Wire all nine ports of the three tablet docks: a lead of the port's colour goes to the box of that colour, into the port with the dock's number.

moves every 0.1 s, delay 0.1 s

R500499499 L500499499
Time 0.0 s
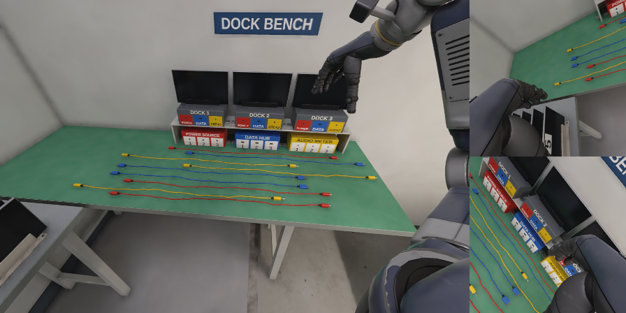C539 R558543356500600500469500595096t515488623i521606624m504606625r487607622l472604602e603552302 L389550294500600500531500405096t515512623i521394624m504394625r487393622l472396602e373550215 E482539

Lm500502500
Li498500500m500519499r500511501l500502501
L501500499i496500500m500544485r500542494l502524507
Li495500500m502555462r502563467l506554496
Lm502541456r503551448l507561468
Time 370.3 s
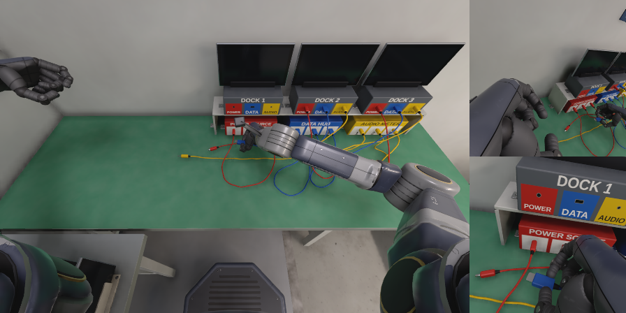C554 R508627355455588513526499597005t518532607i518560608m506545564r490541557l478542552e597591292 L405565341582556484481500402012t518472607i517434608m506457574r490460566l479461559e383583267 E500554

R506487497500519499500t501510495i502490494r500502499e484499513
R505491500500519500500e483501512
R505492502500519500500t500508496i501491495e480500513
R505493503500519499500i501492496
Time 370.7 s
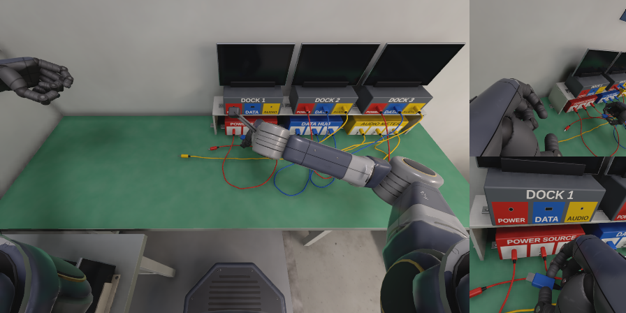C554 R511621354460588525552499585005t518532607i518560608m506545563r490543556l478542551e591590296 L405566341582556484481500402012t518472607i517434608m506457574r490460566l479461559e383583267 E500554

R506494504500519499500t500504498i501495498
R506494503500519500500
R505494503500519500500
R505493503501519499500r500500501e478496511
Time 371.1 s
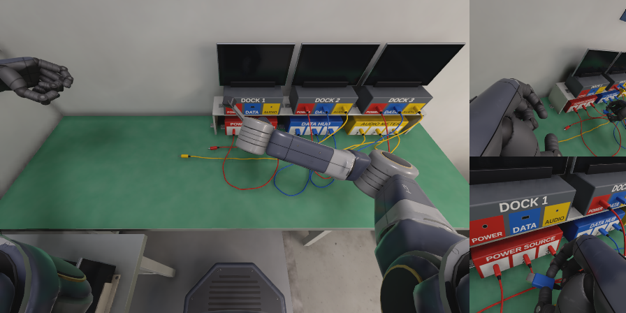C554 R513618356470589535574499567005t518532607i518560609m506545563r490543556l478542551e582591301 L405566341582556484481500402012t518472607i517434608m506457574r490460566l479461559e383583267 E500554

R505493504501519499500e479494511
R505493504500519500500e479495510
R505494504500518500500e479495509
R504495507500517500500e482484512
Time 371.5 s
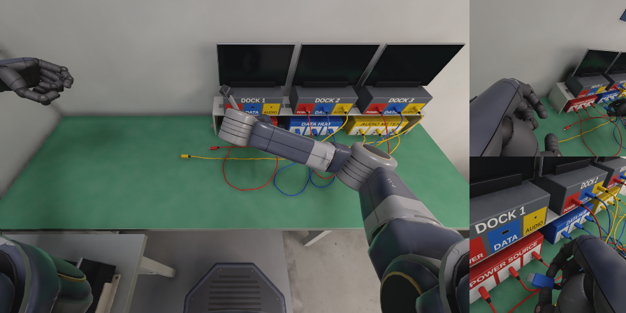C554 R515616359482588543590498543005t518532607i518560609m506545563r490543557l478542551e573589306 L405566341582556484481500402012t518472607i517434608m506457574r490460566l479461559e383584267 E500554

R504496510500517500500e485472515
R503497514500516499500t501505498i501494497e484474513
R502498518500513500500
R501500521500512500500t500504498m500499501
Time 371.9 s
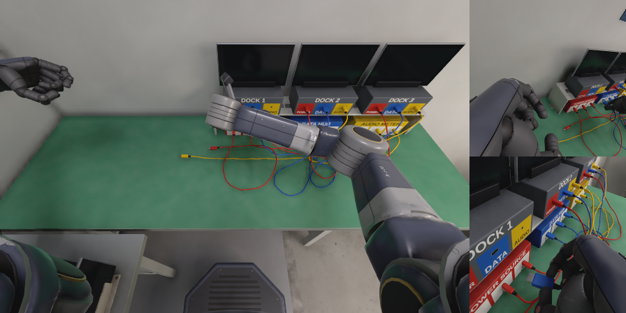C554 R517614363492588546598498521005t518532607i518560609m506545563r490543557l478542551e565580311 L405566341581556484481500402012t518472607i517434608m506457574r490460566l479461559e383584267 E500554

R500500521501511500500i501495497
R500500519501509500500t500505498i501494497
R501500515500507500500i501495497
R501500508500504500500
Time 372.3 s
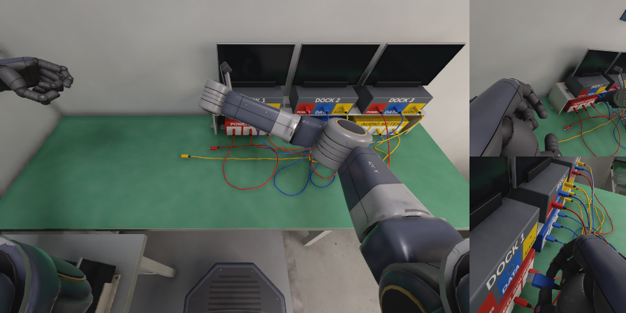C554 R517614373502588547600497502005t518532607i518560608m506544564r490543557l478542551e557578313 L405566341582556484481500402012t518472607i517434608m506457574r490460566l479461559e383583267 E500554

hold
hold
hold
R501499502499500500500
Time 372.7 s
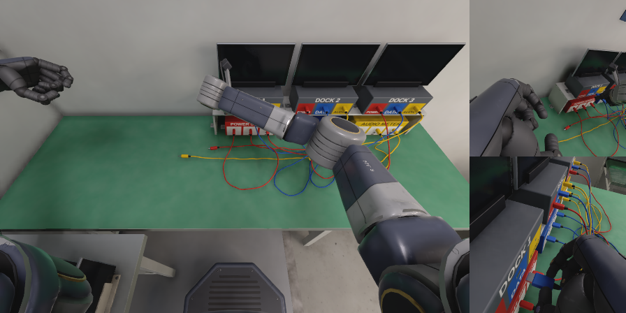C554 R517614375503588547600497498005t518532607i518560608m506544564r490543557l478542551e554577313 L405565341582556484481500402012t518472607i517434608m506457574r490460566l479461559e383583267 E500554

R501499505498500500500
R500499506498500500500
R501499506
R501499505
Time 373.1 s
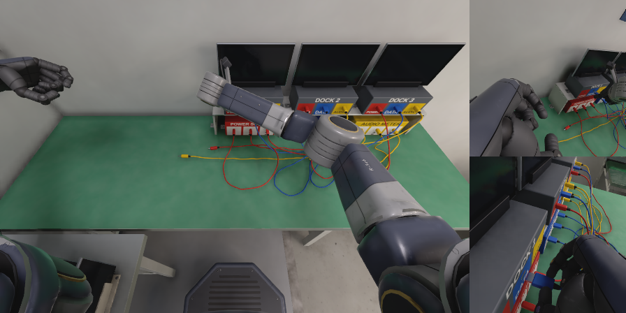C554 R517614377504589545600497498005t518532607i518560608m506544564r490543557l478542551e552576313 L405566341582556484481500402012t518472607i517434608m506457574r490460566l479461559e383583267 E500554

R501499503
R501499502
Ri501494497
Rt502506497i502493497m500501499r499500499
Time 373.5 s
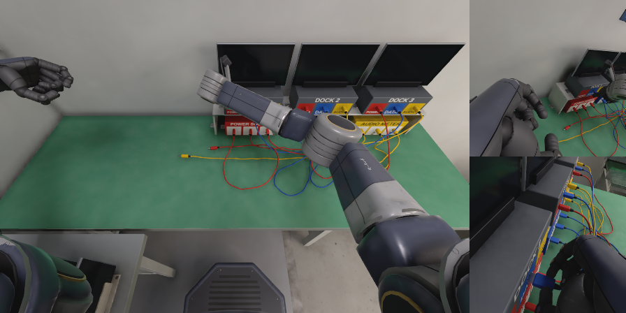C554 R517614379504590544600497498005t517532606i518560608m506544564r490543557l478542551e551576314 L405565341582556484481500402012t518472607i517434608m506457574r490460566l479461559e383584267 E500554

Rt502507497i502492496
Rt502510495i502489494
Rt503517491i503483490m500499501r500499501
Rt503522487i504478485
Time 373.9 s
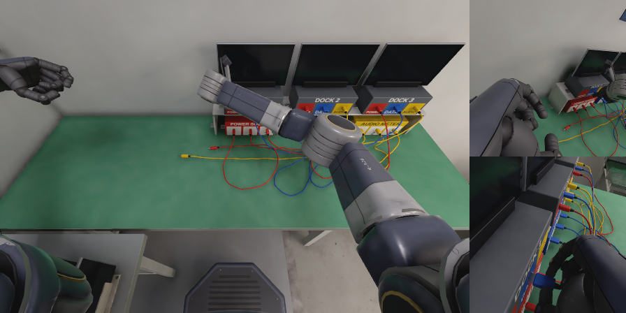C554 R517614379504590544600497498005t517533606i519560608m506545563r490543556l478542551e551576314 L405565341582556484481500402012t518472607i517434608m506457574r490460566l479461559e383583267 E500554

R501499501500501501500
R501499503t503523486m500501499r500501499
R501499504500501501500t504523486
R501499504500501501500
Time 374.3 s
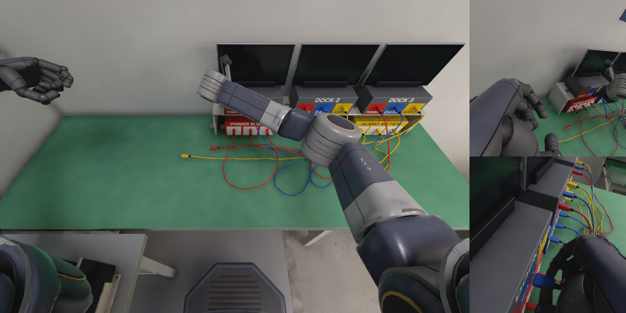C554 R517614380503590544600498497005t517533606i518560608m506544564r490543557l478542551e551576314 L405565341582556484481500402012t518472607i517434608m506457574r490460566l479461559e383583267 E500554

R501499505
R500499505500501501500
R501499505501501502500
R501499503501500503500
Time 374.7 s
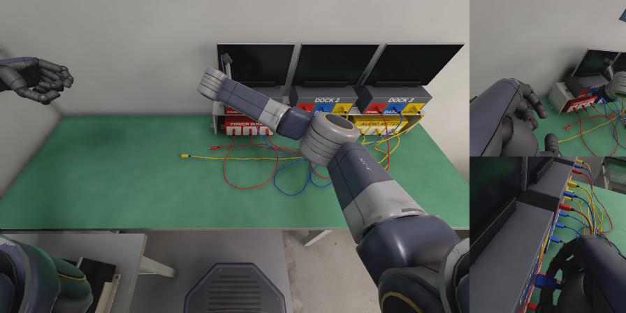C554 R517614381503590544600498496005t517533606i518560609m506545563r490543556l478542551e550575314 L405565341582556484481500402012t518472607i517434608m506457574r490460566l479461559e383583267 E500554

R501499502500500499500
R501499502500500495500
R501499503501500497500
R501499503501500501500
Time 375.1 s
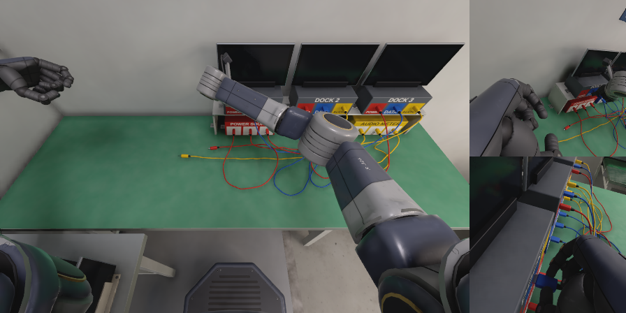C554 R517614381505590544600497495005t517533606i518561609m506545563r490543556l478542551e549575314 L405565341581556484481500402012t518472607i517434608m506457574r490460566l479461559e383583267 E500554

hold
R501499503500500501500
R501499503500500501500
hold
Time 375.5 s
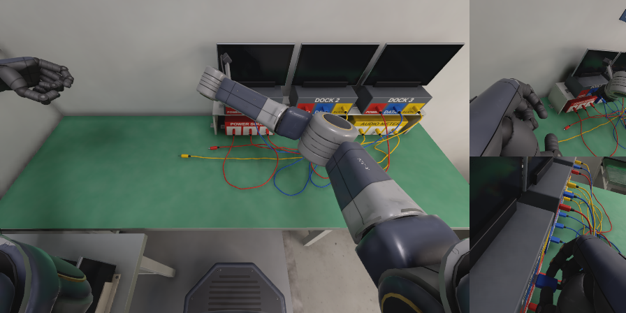C554 R517614381504590544600498495005t517533606i518561609m506545563r490543556l478542551e549575314 L405565341581556484481500402012t518472607i517434608m506457574r490460566l479461559e383583267 E500554

Rt504517491i503482489
R501499502t501506497i501493497
R501500501500499500500t500499500i500501500e501496501
R501500500500498499500t500497500i499502500
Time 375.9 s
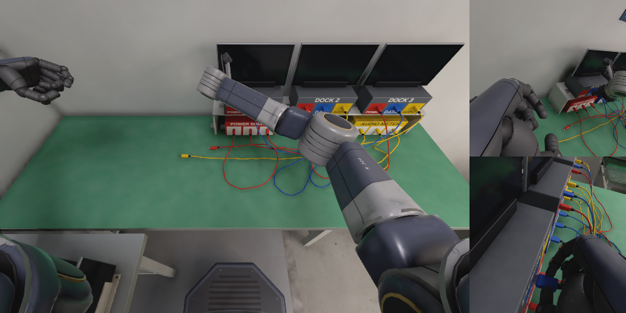C554 R517614381504590544600499495005t517533606i519560609m506545563r490543556l478542551e549575314 L405565341582556484481500402012t518472607i517434608m506457574r490460566l479461559e383583267 E500554

R501500498t500496501i499503500
R501500496500499500500
R501500495500499500500t500499500
R502501492500498501500i500502500m500499502r500499502l500499501
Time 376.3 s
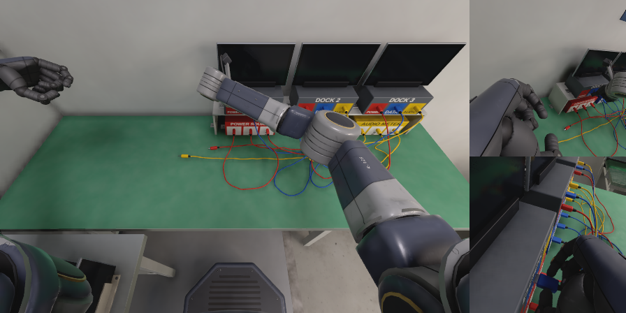C554 R517614380503590544600498497010t516530607i518563609m506545563r490543556l478542551e550574314 L405565341582556484481500402012t518472607i517434608m506457574r490460566l479461559e383583266 E500554

R503502489t501501499i500501499m500498506r500498503l501498503
R502502488500499501500t501501500i500500499m500498507r500498506l501497504
R502501489500499502500m500499507r500500504l501499505
R502500493500499501500m500500505r500500504
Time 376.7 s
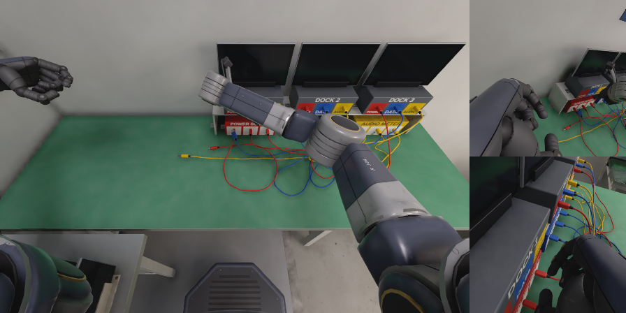C554 R517615377501590544600499499009t517530606i518565608m506543568r490541560l479540554e554576313 L405565341582556484481500402012t518472607i517434608m506457574r490460566l479461559e383583267 E500554

Rm500501504r500500503l500500503
Rm500500502
Rm500500501r500500502l500500502
R501499498t500498500i500501500m500500501
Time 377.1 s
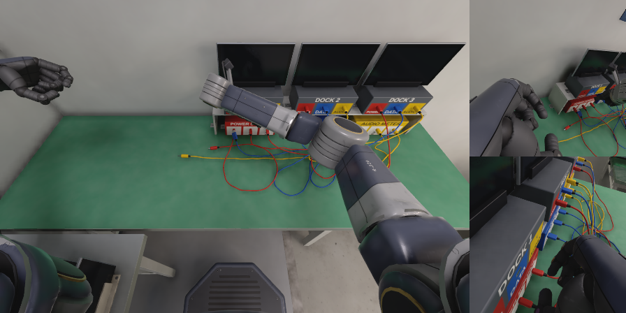C554 R517615375500590544600500500008t517530606i518564608m506543574r490541564l478539558e555577313 L405565341582556484481500402012t518472607i517434608m506457574r490460566l479461559e383583267 E500554

R501499494r500499501
R501499489r500499501
R501496485e505501499
R500492483e508486503
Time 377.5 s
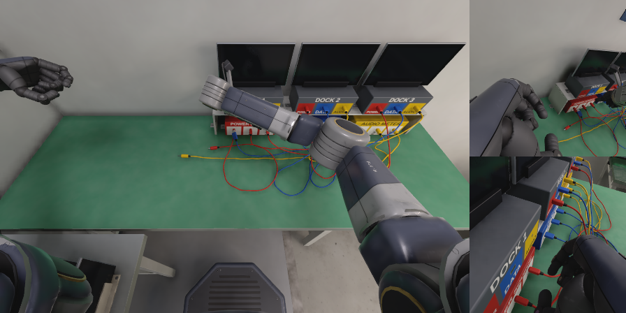C554 R517615372500590544600500500011t517529606i518565608m506543574r490540566l478539559e556578313 L405565341582556484481500402012t518472607i517434608m506457574r490460566l479461559e383583267 E500554

R500485477500498501500e515465507
R501481471500495500500e519457506
R499490470499489500500e517473502
R495504473498484500500e514492499
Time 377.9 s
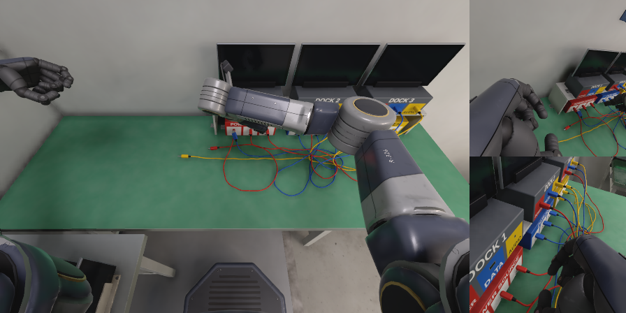C554 R517609362498589545600500506011t517529606i518565608m506543574r490540566l478539559e562567315 L405566341582556484481500402012t518472607i517434608m506457574r490460566l479461559e383584266 E500554

R489518486499482500500e509504498
R486528498499482500500e504510498
R485530503499482500500e502512498
R486527503499484500500e503510498
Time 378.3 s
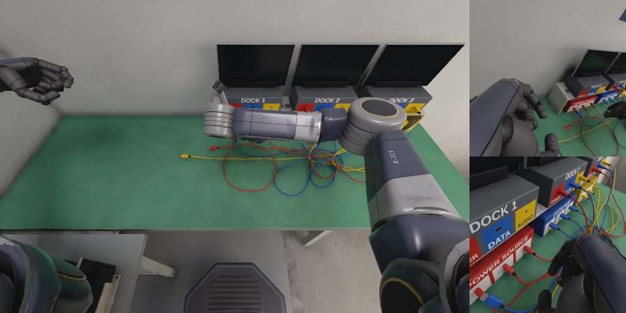C554 R511619358486590541595500532011t517529606i518565608m506543574r490540566l478539559e567566314 L405566341582556484481500402012t518472607i517434608m506457574r490460566l479461559e383583267 E500554

R490521502500487500500e501505499
R494514501500491500500e501504499
R497506500
hold
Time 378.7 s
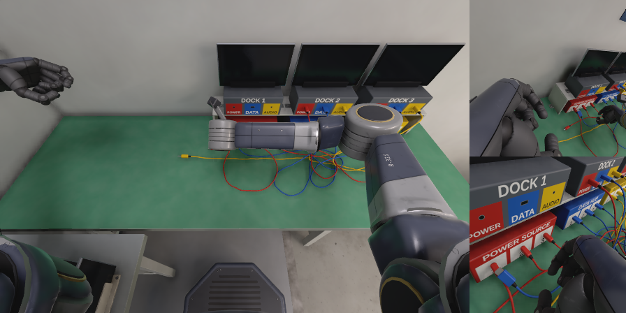C554 R507627359480591537588500548011t517529606i518565608m506543574r490540566l478539559e568570314 L405566341582556484481500402012t518472607i517434608m506457574r490460566l479461559e383584267 E500554

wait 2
Rt500499501i499501502
R501500499t501493509i498509511
Rt501479517i497524517
Rt501469516i498532513
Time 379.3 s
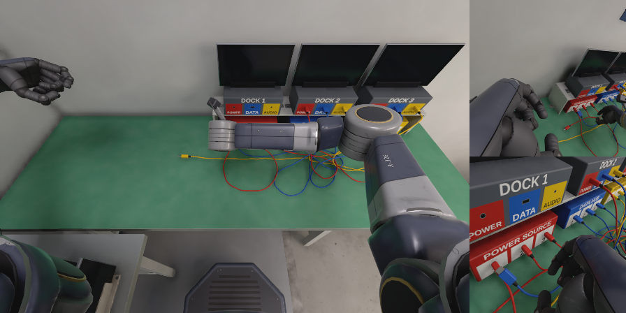C554 R506627359480591537588500548014t517527609i516568612m506543574r490540566l478539559e568570313 L405566341582556484481500402012t518472607i517434608m506457574r490460566l479461559e383584267 E500554

R501499499500499500500t498469507i500526504
Ri501516498
Rt497489498
hold
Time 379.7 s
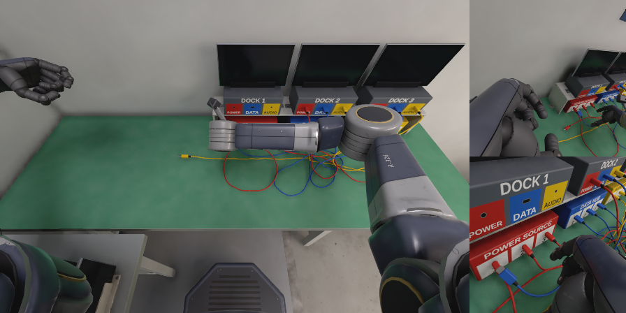C554 R506627359480591537587500549062t517495624i515601625m506543574r490540566l478539559e568570313 L405566341582556484481500402012t518472607i517434608m506457574r490460566l479461559e383584267 E500554

Rt499498500i500501500
hold
hold
Rt500505502i500489502
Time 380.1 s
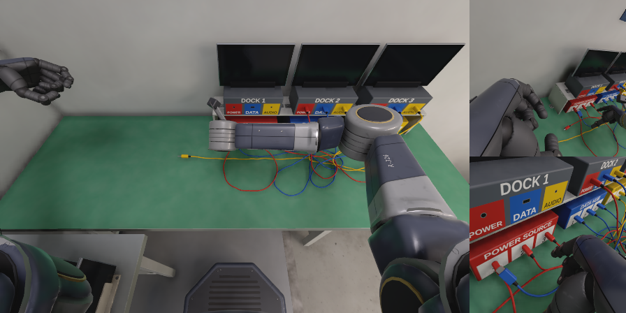C554 R506627359480591537587500549072t515488623i515606624m506543574r490540566l478539559e568570313 L405566341582556484481500402012t518472607i517434608m506457574r490460566l479461559e383584267 E500554

Rt500513502i500488502
Rt500512501i500488501
Rt500511500i500489500
Rt500509500i500489500
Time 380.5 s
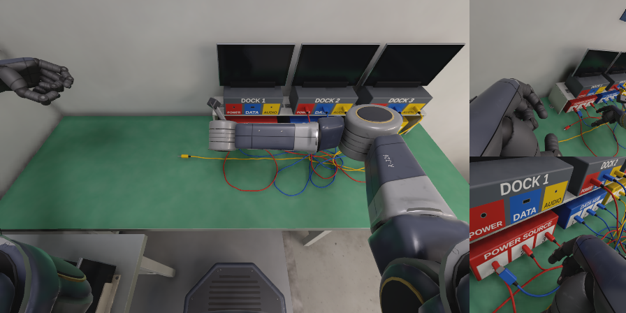C554 R506627359480591537587500549053t515500625i515592626m506543574r490540566l478539559e568570313 L405566341582556484481500402012t518472607i517434608m506457574r490460566l479461559e383584267 E500554

Rt500511500i500489500
Rt500511500i500489500
Rt500509500i500489500
Rt500509500i500488500
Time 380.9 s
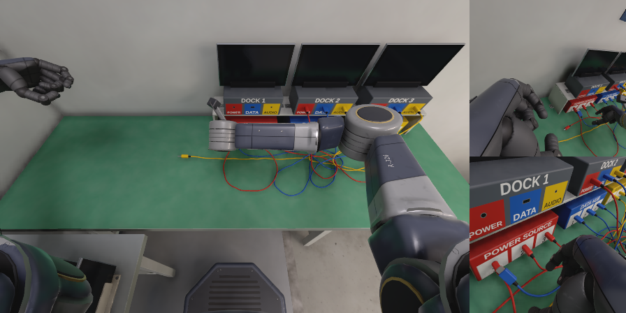C554 R506627359480591537587500549033t515512625i515578626m506543574r490540566l478539559e568570313 L405566341582556484481500402012t518472607i517434608m506457574r490460566l479461559e383584267 E500554

Rt500509500i500487500
Rt500510500i500494500
Rt500511500i500494500
Rt501504499i501493499
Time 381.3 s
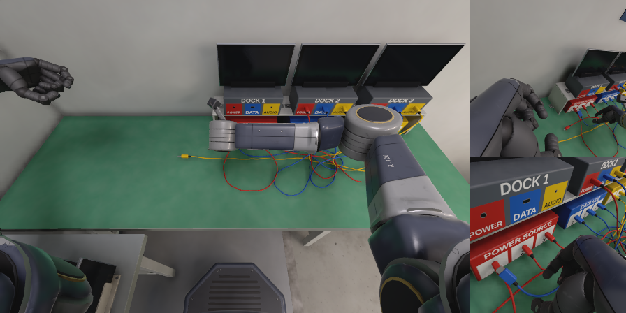C554 R506627359480591537587500549016t515523625i515566626m506543574r490540566l478539559e568570313 L405566341582556484481500402012t518472607i517434608m506457574r490460566l479461559e383584267 E500554

Rt501516495i503479494m500500498r500500498l501500498
Rt500503499i500496499m499500500r500500501l501500500
Rt501514496i502490496m500500498r500500499l500500499
Rt499496502i498511503m500500501r500500501l500500501
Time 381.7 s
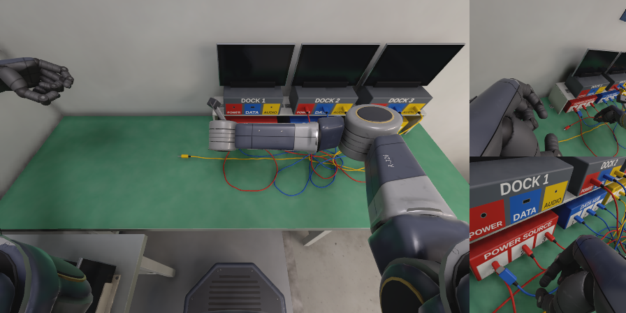C554 R506627359480591537587500549000t516535622i517551622m506543573r490540565l479539558e568570313 L405566341582556484481500402012t518472607i517434608m506457574r490460566l479461559e383584267 E500554

Rt500502500i500501500m500500499r500500499
Rt499494503i498510503m500500501r500500501
hold
Rt500497501
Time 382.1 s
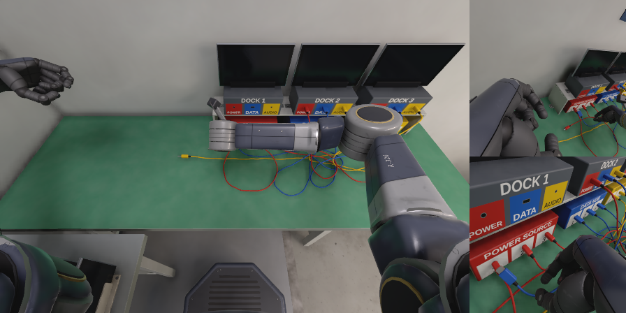C554 R506627359480591537587500549002t515534624i516559625m506544574r490540566l479539559e568570313 L405566341582556484481500402012t518472607i517434608m506457574r490460566l479461559e383584267 E500554

R501501499t500499500
R500509502
R499517506
R498524509
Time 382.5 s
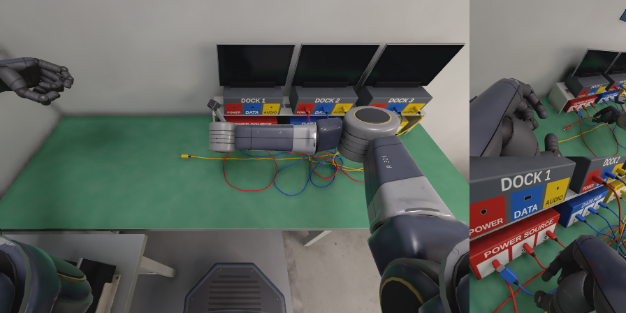C554 R506629359480591537587500549006t515532624i515562626m506544574r490540566l479539559e568571313 L405566341582556484481500402012t518472607i517434608m506457574r490460566l479461559e383584267 E500554

R498526510e491511499
R498521508e492506500
R499516505500500501500
R499512503
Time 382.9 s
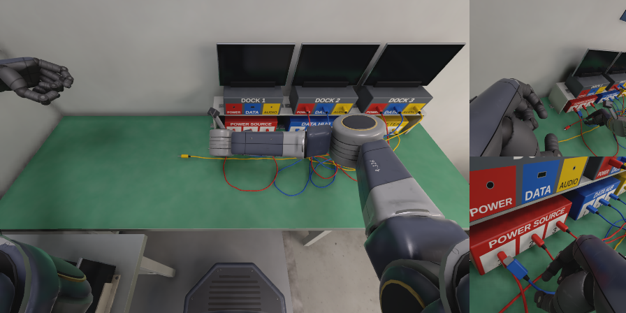C554 R505640364480591537587500549006t515532624i515562626m506544574r490540566l479539559e564575313 L405566341581556484481500402012t518472607i517434608m506457574r490460566l479461559e383583267 E500554

R499509502
hold
hold
hold
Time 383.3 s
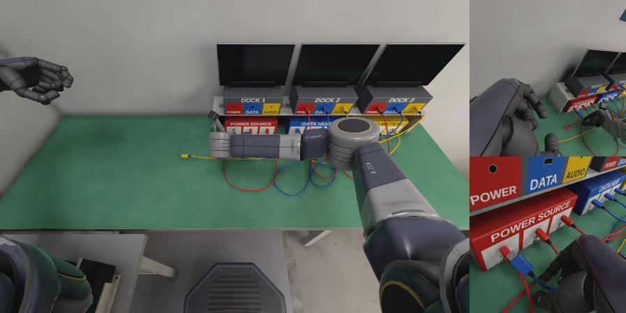C554 R504643365479591537587500549006t515532624i515562626m506544574r490540566l479539559e563577313 L405565341582556484481500402012t518472607i517434608m506457574r490460566l479461559e383583267 E500554

hold
hold
R502499500
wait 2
Rt500501500i500499500
Rt500505500i500495500
hold
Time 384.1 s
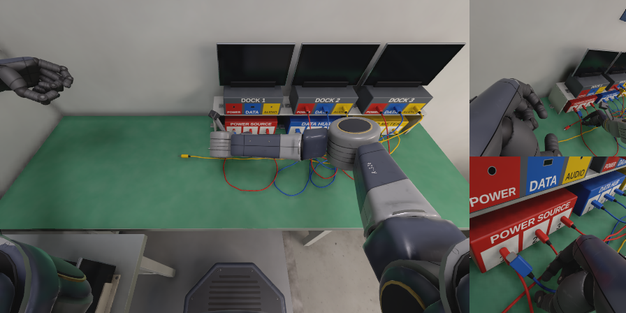C554 R505643365479591537587500549005t515532624i515561626m506544574r490540566l479539559e563577313 L405565341582556484481500402012t518472607i517434608m506457574r490460566l479461559e383583267 E500554

Rt500505500i501494500
Rt500504500i501494500
Rt500504500i501494500
Rt500505500i501494499
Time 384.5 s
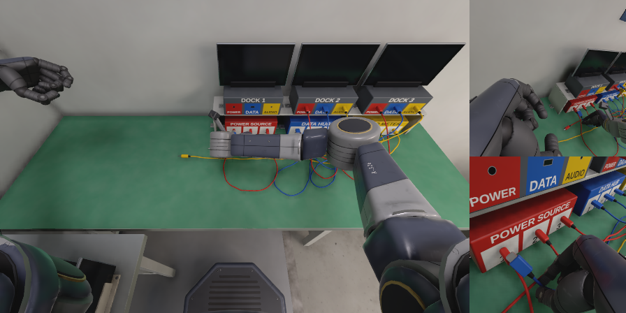C554 R505643365479591537587500549000t515537624i516555626m506544574r490540566l479539559e563577313 L405565341582556484481500402012t518472607i517434608m506457574r490460566l479461559e383583267 E500554

Rt500506500i501493498
Rt500508499
Rt500507498i501493498
Rt501513495i502486495m500500498r500500498l500500498
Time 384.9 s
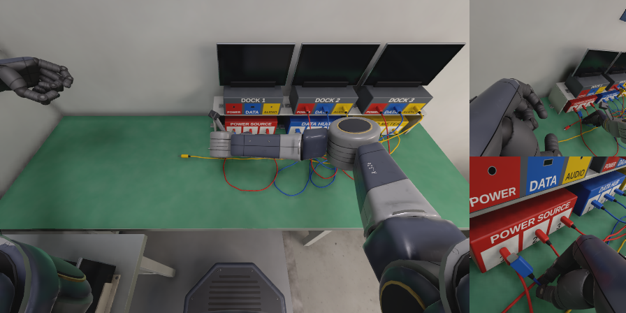C554 R505643365479591537587500549000t515539626i516554626m506544574r490540566l479539559e563577313 L405565341582556484481500402012t518472607i517434608m506457574r490460566l479461559e383583267 E500554

Rt502519493i504479492m500500497r500500497
Rt502520492i504478491m500500497l501500497
Rm500500497r500500497
Rm500500497r500500497l501501498
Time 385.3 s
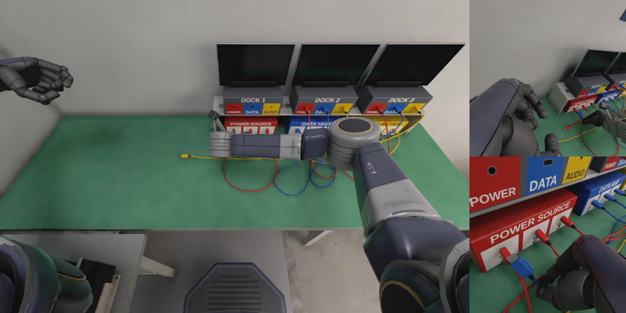C554 R505643365479591537587500549000t515539625i516553626m506544571r490540564l479539557e563577313 L405565341582556484481500402012t518472607i517434608m506457574r490460566l479461559e383583267 E500554

Rm500500497l500500498
Rm500500497r500500497l500500498
Rt502520492i504480492l500500498
Rt501512495i502488495m500500501r500500501l500500501
Rt500501498i500501499m500500505l500500503
Rt500494499i499508499m500500506r500501505l500499503
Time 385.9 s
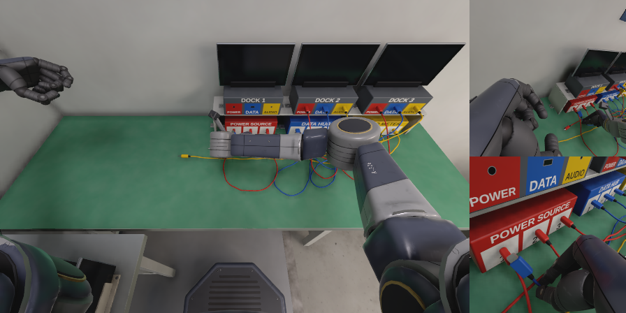C554 R505643365479591537587500549000t515539625i516553626m506544567r490540560l479540554e563577313 L405565341582556484481500402012t518472607i517434608m506457574r490460566l479461559e383583267 E500554

Rt500493500i499509500m500500505l500500502
Rt500493500i499508499r500501503l500500502
Rt500497500i500503500r500500502
Rl500500502
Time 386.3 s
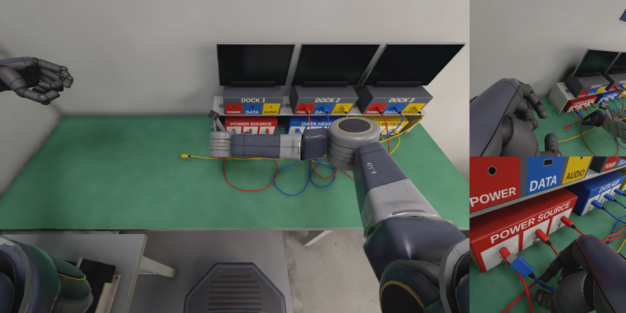C554 R505643365479591537587500549005t515533624i515561625m506544574r490541564l478539557e563577313 L405565341582556484481500402012t518472607i517434608m506457574r490460566l479461559e383583267 E500554

Rt500501500
hold
hold
R501498499l501500500
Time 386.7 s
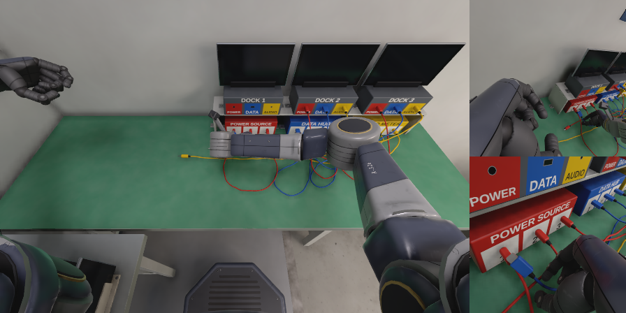C554 R505643365479591537587500549005t515532624i516562625m506544574r490541566l478539559e563577313 L405565341582556484481500402012t518472607i517434608m506457574r490460566l479461559e383583267 E500554

hold
R501497499
hold
hold
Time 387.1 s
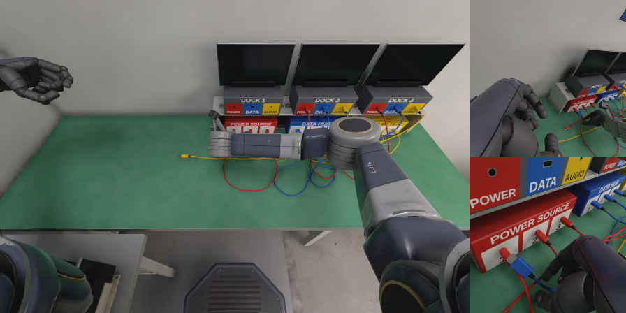C554 R505643365479591537587500549005t515533624i516562625m506544574r490541566l479539559e563577313 L405565341582556484481500402012t518472607i517434608m506457574r490460566l479461559e383583267 E500554

hold
hold
hold
hold
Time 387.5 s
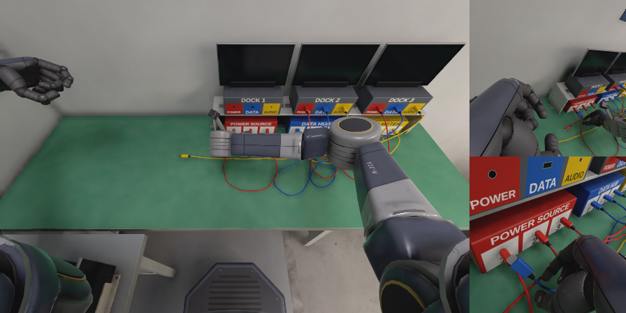C554 R505642365479591537587500549005t515533624i516562625m506544574r490541566l479539559e563577313 L405565341582556484481500402012t518472607i517434608m506457574r490460566l479461559e383583267 E500554

R500500499
hold
hold
hold
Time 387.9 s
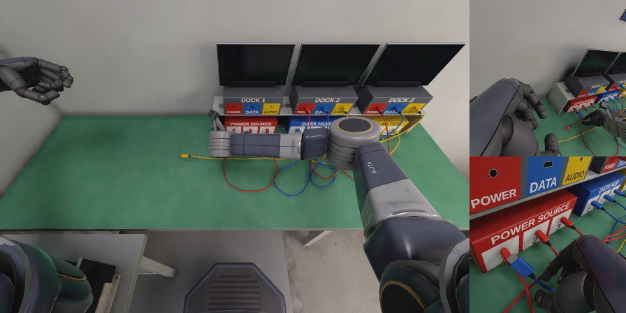C554 R504643365479591537587500549005t515533624i516562625m506544574r490541566l479539559e563577313 L405565341582556484481500402012t518472607i517434608m506457574r490460566l479461559e383583267 E500554

hold
hold
hold
hold
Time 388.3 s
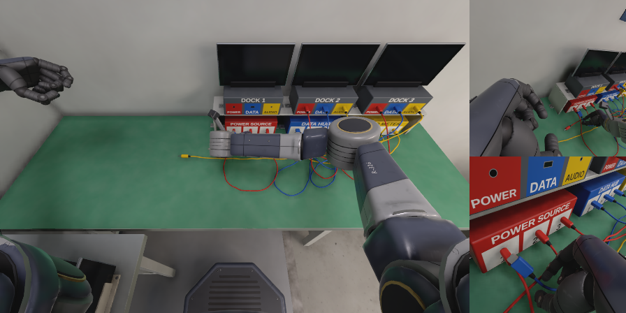C554 R504643365479591537587500549005t515533624i516562625m506544574r490541566l479539559e563577313 L405565341582556484481500402012t518472607i517434608m506457574r490460566l479461559e383583267 E500554

hold
hold
hold
hold
